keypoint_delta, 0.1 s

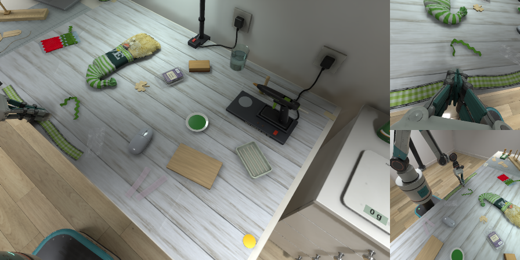R -572 672 472, 54 78 33, 53 0 -85, 1. Camera 1463, 0 86 51, 100 0 0

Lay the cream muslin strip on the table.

R500500500482499529517499472
